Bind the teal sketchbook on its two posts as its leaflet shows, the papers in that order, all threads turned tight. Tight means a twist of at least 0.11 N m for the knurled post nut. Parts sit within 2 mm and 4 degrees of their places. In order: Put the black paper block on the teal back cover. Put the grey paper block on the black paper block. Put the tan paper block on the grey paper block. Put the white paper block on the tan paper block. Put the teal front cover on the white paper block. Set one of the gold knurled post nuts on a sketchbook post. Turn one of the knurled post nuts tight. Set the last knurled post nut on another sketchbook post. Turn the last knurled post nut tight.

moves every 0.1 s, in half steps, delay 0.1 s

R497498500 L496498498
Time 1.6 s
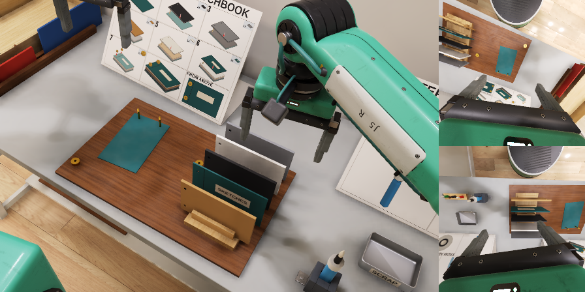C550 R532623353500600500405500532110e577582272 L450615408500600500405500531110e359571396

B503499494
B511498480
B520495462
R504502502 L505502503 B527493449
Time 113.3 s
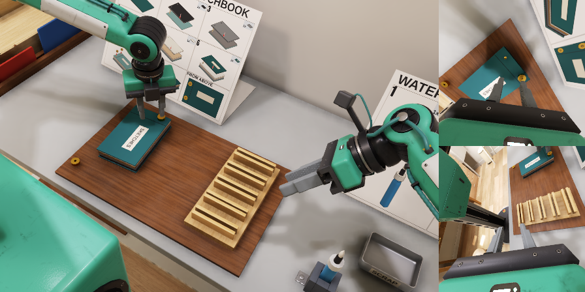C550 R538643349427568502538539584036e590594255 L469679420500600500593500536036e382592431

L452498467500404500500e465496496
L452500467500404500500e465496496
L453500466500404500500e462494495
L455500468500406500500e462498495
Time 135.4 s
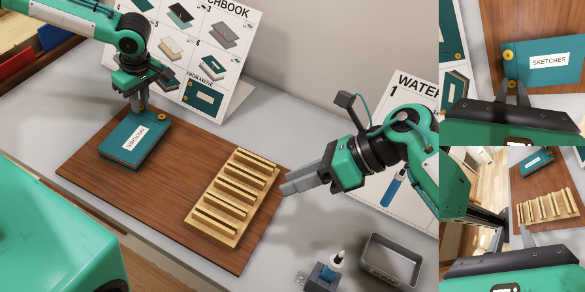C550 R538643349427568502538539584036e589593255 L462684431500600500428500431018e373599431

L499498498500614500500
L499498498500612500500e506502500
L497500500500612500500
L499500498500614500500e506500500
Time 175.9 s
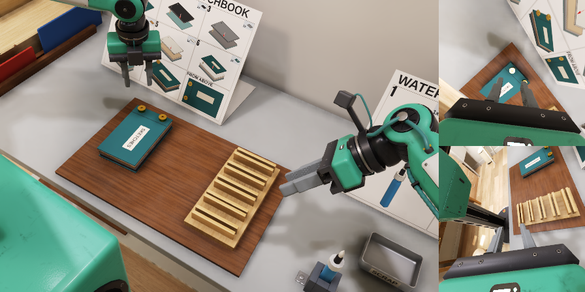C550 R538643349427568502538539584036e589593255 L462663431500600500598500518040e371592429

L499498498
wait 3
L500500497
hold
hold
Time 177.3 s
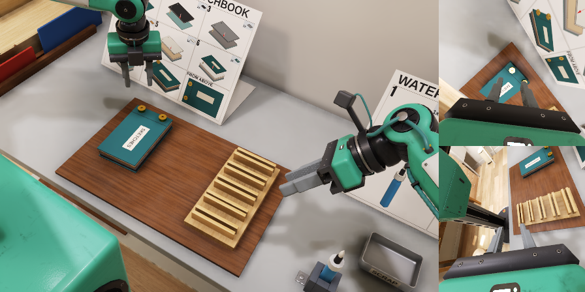C550 R538643349427568502538539584036e589593255 L462663431500600500598500518040e371592429

done
